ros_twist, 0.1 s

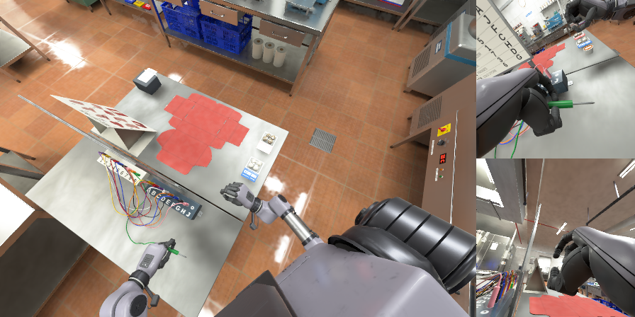R 333 -34 175, 73 63 -28, 44 -10 89, 8, tips 15 30 108, 22 63 109, 5 43 74, -11 40 66, -27 38 60. L 270 262 103, 0 -20 -98, -70 70 -14, 1, tips 14 -35 108, 22 -56 109, 5 -45 63, -12 -42 56, -28 -40 51. Base. Head -34 69. Camera 206 -31 861, 30 -20 -93, -57 -82 0

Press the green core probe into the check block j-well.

right_twist: {linear: {x: 0.000, y: 0.000, z: 0.000}, angular: {x: 0.00, y: 0.00, z: 0.00}}
right_gripper: {position: 0.008}
right_thumb: {thumb_x: 0.000, thumb_y: 0.000, thumb_z: 0.000}
right_index: {index_x: 0.000, index_y: 0.000, index_z: 0.000}
right_middle: {middle_x: 0.000, middle_y: 0.000, middle_z: 0.000}
right_ring: {ring_x: 0.000, ring_y: 0.000, ring_z: 0.000}
right_little: {little_x: 0.000, little_y: 0.000, little_z: 0.000}
left_twist: {linear: {x: 0.084, y: -0.120, z: 0.089}, angular: {x: 0.26, y: -0.82, z: -0.41}}
left_gripper: {position: 0.000}
left_thumb: {thumb_x: 0.002, thumb_y: -0.020, thumb_z: -0.020}
left_index: {index_x: 0.000, index_y: 0.011, index_z: -0.021}
left_middle: {middle_x: 0.000, middle_y: 0.000, middle_z: 0.000}
left_ring: {ring_x: 0.000, ring_y: 0.000, ring_z: 0.000}
left_little: {little_x: 0.000, little_y: 0.000, little_z: 0.000}
cmd_vel: {linear: {x: 0.000, y: 0.000}, angular: {z: 0.00}}
head: {pan: 0.00, tilt: 0.00}
